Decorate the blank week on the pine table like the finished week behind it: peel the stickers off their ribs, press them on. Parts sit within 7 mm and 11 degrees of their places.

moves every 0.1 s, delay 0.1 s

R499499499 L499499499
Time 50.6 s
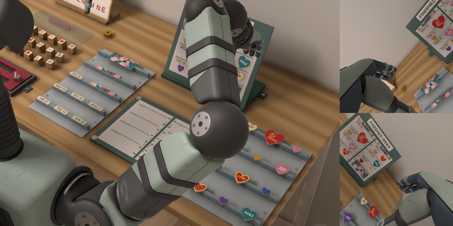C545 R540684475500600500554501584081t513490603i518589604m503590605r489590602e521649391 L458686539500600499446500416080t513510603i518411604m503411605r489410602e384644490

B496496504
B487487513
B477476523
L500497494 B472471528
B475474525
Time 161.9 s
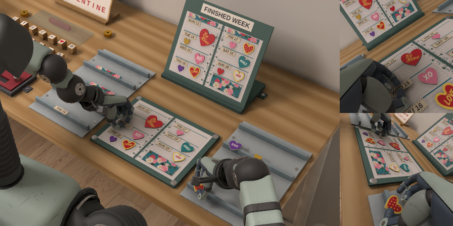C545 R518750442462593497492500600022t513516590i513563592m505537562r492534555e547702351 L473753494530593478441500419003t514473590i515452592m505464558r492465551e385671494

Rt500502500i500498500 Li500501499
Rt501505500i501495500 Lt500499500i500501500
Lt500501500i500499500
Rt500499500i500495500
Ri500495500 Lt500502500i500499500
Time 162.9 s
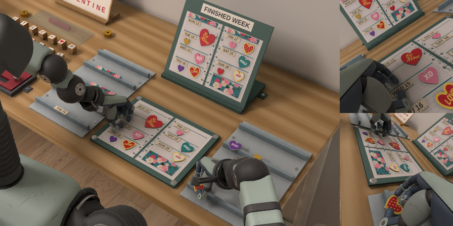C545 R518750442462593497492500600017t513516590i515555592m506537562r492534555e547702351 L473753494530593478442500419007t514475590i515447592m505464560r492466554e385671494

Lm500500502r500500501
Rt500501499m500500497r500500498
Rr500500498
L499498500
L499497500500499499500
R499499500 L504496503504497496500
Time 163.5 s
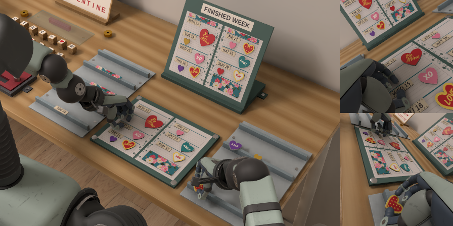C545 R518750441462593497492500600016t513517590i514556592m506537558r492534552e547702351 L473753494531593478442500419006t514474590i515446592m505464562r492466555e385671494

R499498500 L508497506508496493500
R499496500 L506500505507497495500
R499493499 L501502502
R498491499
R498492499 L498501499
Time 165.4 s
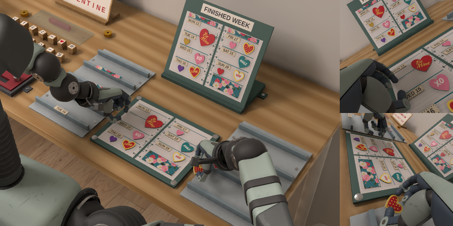C545 R518746453462593497492500600016t513517590i514556592m506537558r492534552e549692362 L470747498536592485445508417009t514476591i515445591m505464562r492466555e379669493

R498499537501501501500 L450496509498501502500
R499499537 L448498509497502502500
R499500536 L449500509497502502500
R499502534 L452501508497501502500
R499505530 L458501507498501502500
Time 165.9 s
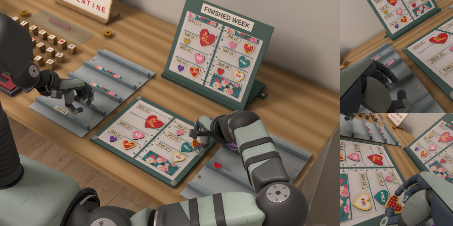C545 R518746473462592497493500600016t513517590i514556592m506537558r492534552e549685382 L444745502533592480443503418008t514476591i515445591m505464562r492466555e348676487

R500508522 L469500505498501501500
R500509513 L481500503
R500506505 L491500501
L497500499500500501500
R500500499
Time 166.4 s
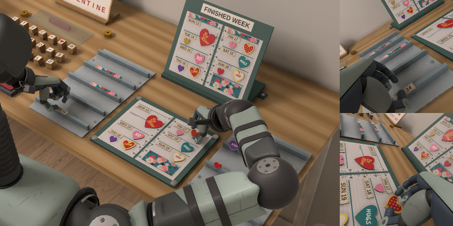C545 R518750483462592497493500600016t513517590i514556592m506537558r492534552e548685393 L429746505532592477442500419008t514476591i515445591m505464562r492466555e334685479

hold
hold
hold
R500499498
R501499498 L501499499
hold
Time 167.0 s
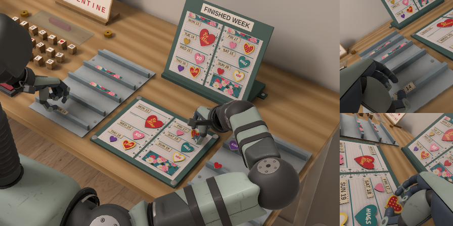C545 R518750483462592498493500600016t513517590i514556592m506537558r492534552e548685393 L429746505531592477442500419008t514476591i515445591m505464562r492466555e334685479

hold
hold
R499503499500501500500 L499504500
R500507499500502499500 L500509500
R500508499 L500509499
R500506500500501500500 L500506499
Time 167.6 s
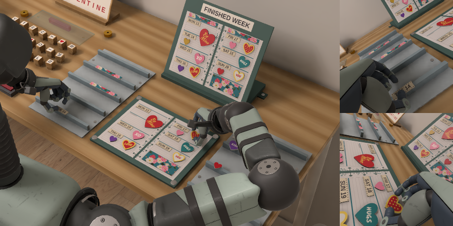C545 R518751483462593498494500600016t513517590i514556592m506537558r492534552e548685393 L430748505531592477442500419008t514476591i515445591m505464562r492466555e335685480

L500504499
R500501499
L499500499
Rr500501499 Lt500498500i500501501
Rt500501500i500499500r500501500 Lt500495500i500504501
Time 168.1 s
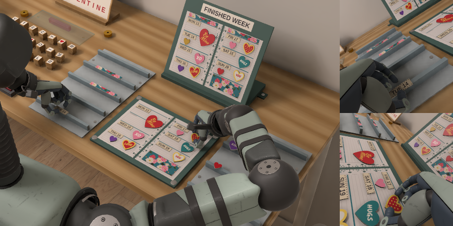C545 R518753483462593498495500600016t513517590i514556592m506537558r492534552e548686393 L430750505531592477442500419008t514476591i515445591m505464562r492466555e335686480

Rt500499500i500501500r500499500 L500500499i500505500
Rr500499501 Li501506500
Rt500498500i500502500 Lt500503500i501506500
Rt500498500i499506500m500500502r500500502 Li501505500
Rt500499500m500500503r500500503 Lt500501499i500501499
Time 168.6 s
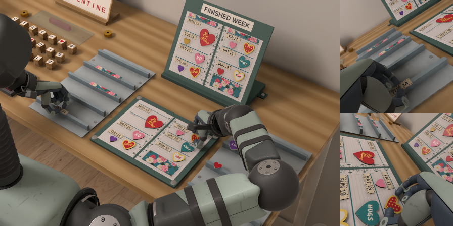C545 R518753483462593498495500600018t513516591i514557592m506537558r492534552e548686393 L430750505531592477442500419003t514473591i515451592m505464562r492466555e335686480

Rt500501500m500500503 Lt500498499i500502498m500500499r500500499
Rm500500503 Lm500500498r500500498
Rr500500501 Lt500497499i500503499m500500497
Lr500500498
R499498499 Lm500500498r500500498
R499497501501501500500
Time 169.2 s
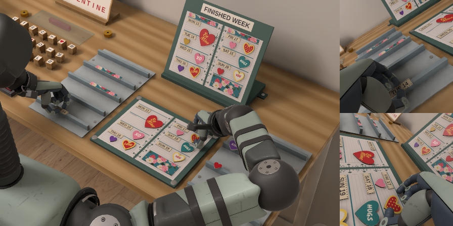C545 R518753483462593498495500600020t513517591i514562592m506537562r492533555e548686393 L430750505531592477442500419003t514474590i515452592m505464559r492466553e335686481

R499496508506503500500 L499499499r500499498
R499497514510504500500 L499498499
R499499510508503500500 L500495499
R500501503 L500493499
R500502500 L500492499
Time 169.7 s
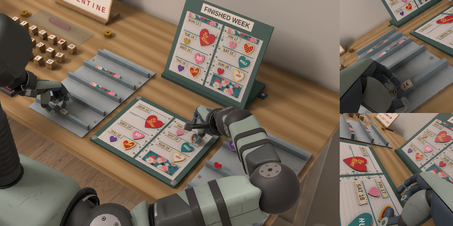C545 R518752488462592509500490599020t513517591i514562592m506537562r492533555e549688393 L430749505531592477442500419003t514474590i515453592m505464558r492465551e335686480

R500501499 L499492499
Rt500501500 L500494500
R500501499
R500501499
hold
R500502499
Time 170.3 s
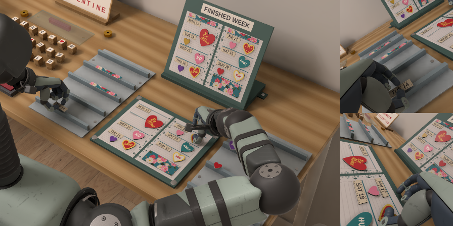C545 R518753488462592510500489599020t514517590i514562592m506537562r492533555e549688393 L430746505531592477442500419003t514474590i515453592m505464558r492465551e335685480

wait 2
R499498499 L506498499
R500494498t500501501i500498500 L515497499
R502488494t500503500 L528496498
R505485487499499500500i500497499m500500499r500500499 L539496497e541478520
R509486476497498500500t500500499i500498500m499500500r500500501 L548496496e552480522
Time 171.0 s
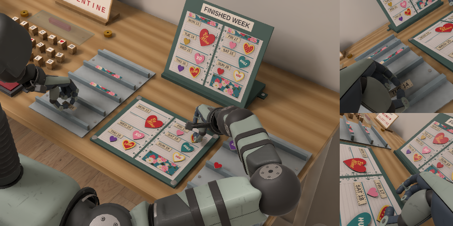C545 R519750486462592509499490599017t514519591i514560592m506537562r492533555e549687391 L438746505531592477442499419003t514474590i515453592m505464558r492465551e341680483

R513489467497498500500t500501500i500499500 L552498496e558481519
R515493460496498500500t500501500i500498499m500500499r500500499 L555499496501500499500
R516496457496497500500t500500501i500498500m501500500r500501500 L554500496
R516498459496497500500t500499500i500499500 L550502496
R514500464496497500500t500502499i500498499m500500499r500500499 L543505496
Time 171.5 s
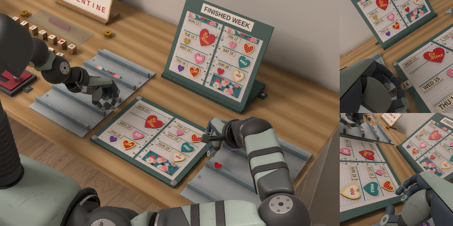C545 R526746467462592502495496600014t514520591i514558591m505537562r492534555e550687375 L466745503531592478442500419003t514474590i515453592m505464558r492465551e371670492

R509500473t500501500i500499500m500500501r500499500 L532508498
R505500483498499500500i500500501 L519510499
R501500492i500501501r500500501 L508507499
hold
hold
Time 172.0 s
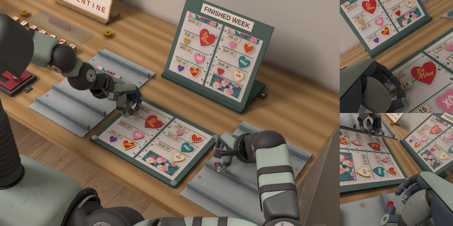C545 R530746457462592498493500600013t514521591i514557592m506537563r492533556e549691366 L479749502531592478442500419003t514474590i515453592m505464558r492465551e388671494

L498499500
hold
L499499500
R499499500
L498499500
R499499500
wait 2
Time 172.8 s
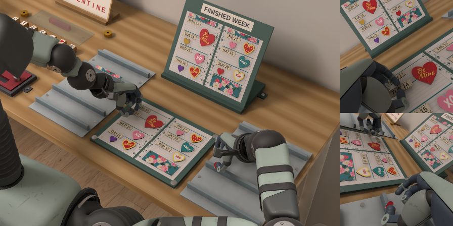C545 R530746457462592498493500600014t514521591i514558592m506537563r492534556e550691366 L479749503531592478442500419003t514474590i515453592m505464558r492465551e388671494

R499504500 L499504500500499500500
R499508500500501499500 L499508500500498500500
R499509499 L499508500
R499506499 L499505500500499500500
R499503500 L499503499
R499501500 L499502499
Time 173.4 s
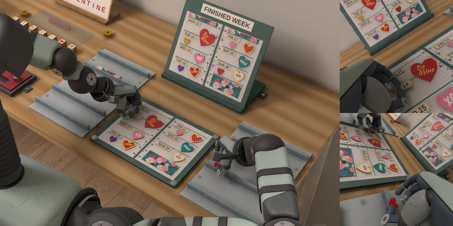C545 R531750457462593498494500600014t514521591i514558592m506537563r492534556e550692366 L479752503532592478443500418003t514474590i515453592m505464558r492465551e389672494

hold
hold
Rt501502500i500498500 Lt501498500m500500499
Rt501505500i501495500 Lt500499500i500501500m500500499
Ri501495500 Lt500501500i500499500m500500501
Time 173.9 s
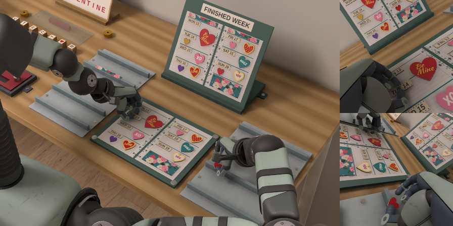C545 R531750457462593498494500600013t514521591i514557592m506537563r492534556e550692366 L479753503532592478444500417003t514474591i515453592m505464558r492465551e389673494

Ri500495500 Lm500500501
Rt500498500i500495500 Lt500501500i500498500
Ri501495500 Lt500503500i499494500m500500502r500501502
Ri501497500 Lt500501500i499495500r500501503
Rt500502499i500498498m500500499r500500499 Lt500499500m500500502r500501504
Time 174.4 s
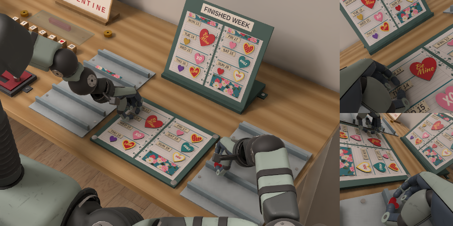C545 R531750457462593498494500600008t514523591i515550592m506537563r492534556e550692366 L479753503532592478444500417006t514475591i515450592m505464559r492465551e389673494

Rt500503499m500500497r500500498 Lm500500502
Rt500504499i500498498r500500497
Ri501497499m500500497 Lm500500502r500500501
Rt500502499m500500497r500500498
Rr500501498
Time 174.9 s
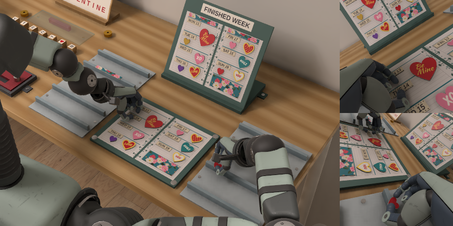C545 R531750457462593498494500600007t514524591i515550592m506537560r492534553e550692366 L479753503532592478444500417006t514475591i515447592m505464562r492466555e389673494

L499498500
L499496500
L504496504505497497500
R499498499 L508497507509495494500e506505502
R499496499 L505500505507497495500
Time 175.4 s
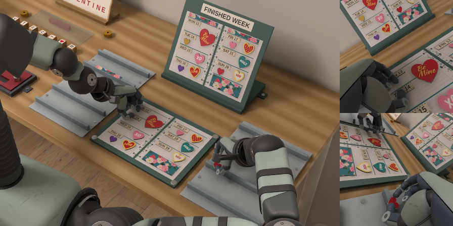C545 R531750457462593498494500600007t515524591i516550592m506537557r492535551e550692366 L480752504533592481445503417006t514474591i515446592m505464562r492466555e390672494

R499493500e501502500 L501502502
R498491500
R499492499 L498501499
hold
L498501499
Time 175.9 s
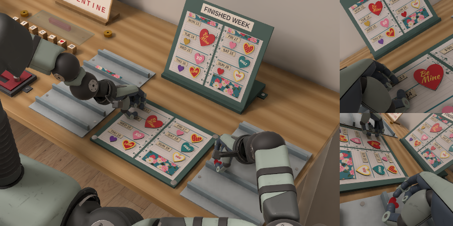C545 R530747457462593498494500600007t515524591i516550592m506537557r492535551e550692366 L482752505538592488448510416006t514474591i515446592m505464562r492466555e391674495

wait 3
Lt500501500
L499501499
hold
Lt500501501
hold
hold
R494497502 L499497500t500502502
R488496504 L498493500t500503502
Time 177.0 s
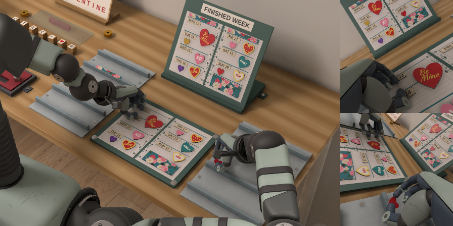C545 R531747457462593498494500600007t515524591i516550592m506537557r492535551e550692366 L481753505538592488448510415005t515473590i515446592m505464562r492466555e391674495

R478496509500500500500 L494487504499500500500t500502501
R469497512 L489484508t500500499
R463498515 L480485516498501501500
R460499517500499500500 L472489522497502502500
R459500517 L467492528497503502500
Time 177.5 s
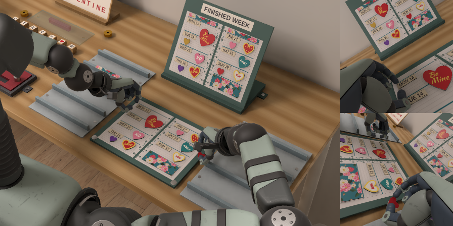C545 R519746462462593498494500600007t515524591i516550592m506537557r492535551e550688372 L477747509537592486447508416007t515475591i515446592m505464562r492466555e384671494

R460500517 L465496530497503502500
R462503515 L465499529497502502500
R466505514 L469500525497502502500
R476508510 L477500518498502502500e483508500
R485509506 L485500511498501501500
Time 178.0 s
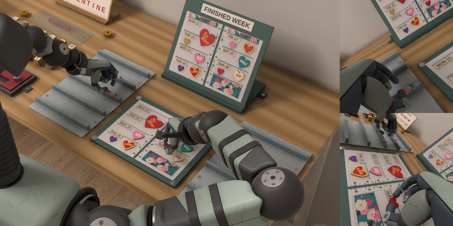C545 R498747471462593497493500600007t515524591i516550592m506537557r492535551e548682387 L459746523532592479443502418007t515475590i515446592m505464562r492466555e367673493

R493506502 L493500505
hold
hold
hold
hold
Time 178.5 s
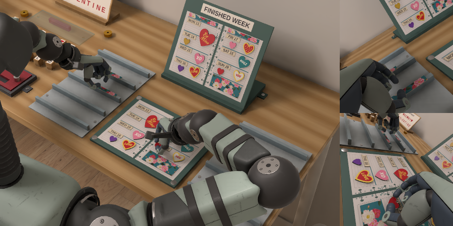C545 R494750473462592497493500600007t515524591i516550592m506537557r492535551e547682391 L456746526531592477442500418007t515475590i515446592m505464562r492466555e364675493

hold
hold
L501500499
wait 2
L499499499
hold
R499502499 L499502499
R500505499500502500500 L500506499
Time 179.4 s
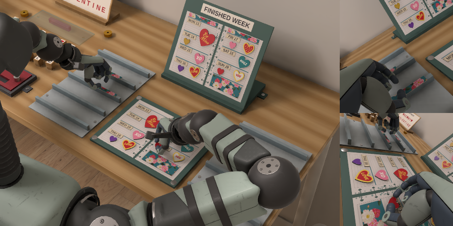C545 R495750473462592497493500600007t515524591i516550592m506537557r492535551e547682391 L456746526531592477442500418007t515475590i515446592m505464562r492466555e365675493

R500507500500503500500 L500509499
R500506500 L500508499
R500504500500501500500 L499505499
R500502499 L499502499501500500500
hold
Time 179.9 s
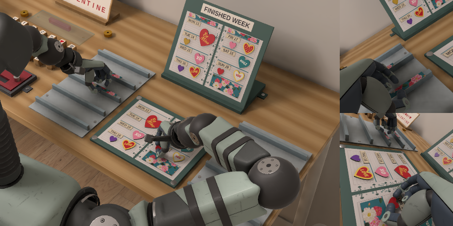C545 R495753473462592498496500600007t515524591i516550592m506537557r492535551e548683392 L456750526531592477442500418007t515475590i515446592m505464562r492466555e365677494

L500500499
hold
Rt500501499i500498499 Lt500497500i501504499
Rt501500500i500499500 Lt500496500i501506499
Rt500499500i500501500 Lt500496500i501505500
Lt500502500i500505500
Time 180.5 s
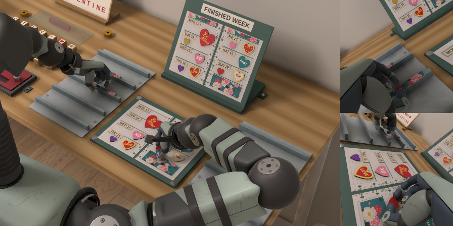C545 R495753473462592498496500600007t515524591i515551592m506537557r492535551e548684392 L456750526531592478442500418003t515473590i515450592m505464562r492466555e365677494

Rt499498500i500502500 Li500505500
Rt499497500i499505500m500500502r500499502 Li501505500
Rt500499499i499505499m500500503r500499503 Lt500499500i500501499
Rm500500504r500499503 Lt500497499i500501498m500500498r500500498
Rt500502500r500500502 Lt500496499i500502498
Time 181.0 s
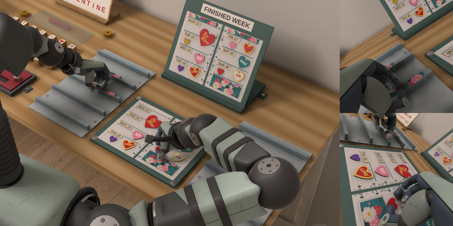C545 R495753473462592498496500600012t514521591i515555592m506537559r492534553e548684392 L456750526531592478442500418002t515474590i516454592m505464562r492466555e365677494

Lm500500497r500500497
Rt500501500r500500501
Lm500500498r500499498
Lm500500498
R499497499
R499496503503502500500e501505500
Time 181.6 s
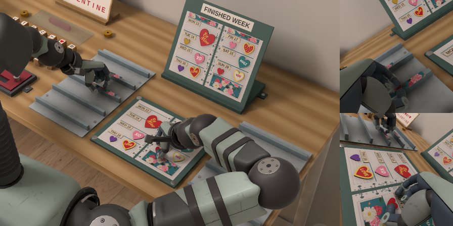C545 R495753473462592498496500600011t514523590i515556591m506537562r492534555e548684392 L456750526531592478442500418002t515473591i516454592m505464558r492465551e365677494

R498496510509504500500 L499498499
R498499510510504500500 L499497499
R499501505 L500494500
R499502500 L500493500
R499501499 L500492499
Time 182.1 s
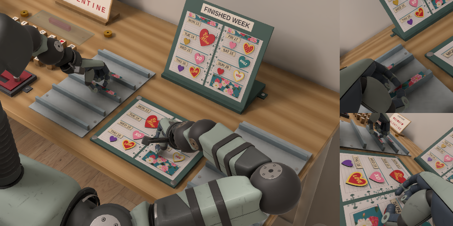C545 R494752477462592509501490600011t514523590i515556591m506537562r492534555e548687392 L456748526531592478442500418002t515473591i516454592m505464558r492465551e365677494

L499493499
R500501499
hold
R500501499
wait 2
R500497499 L505498496
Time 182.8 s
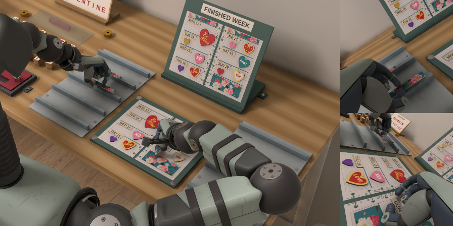C545 R494753477462592509501490600011t515523590i515556591m506537562r492534555e549687392 L456746526531592478442500418002t515473591i516454592m505464558r492465551e365675493

R501493498t499498501i499501500 L511496493
R505488498i500501500 L520496487
R512485496i500501500 L528496482
R523486494499499500500 L535497479
R533489492498498500500 L539498477
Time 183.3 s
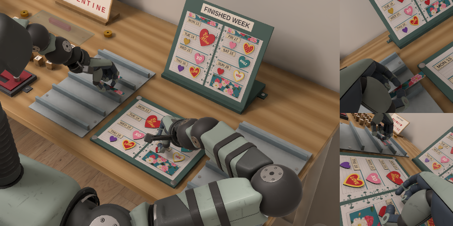C545 R497749476462592509501490600013t514521591i514557591m506537562r492534555e549685388 L464745522531592478442500418002t515473591i516454592m505464558r492465551e372673494

R541492491498498500500 L540499477
R544496490498498500500 L540499477
R545498490498498500500 L539499477e539501497
R545499490498498500500 L539499476
R545499490498498500500 L539499476
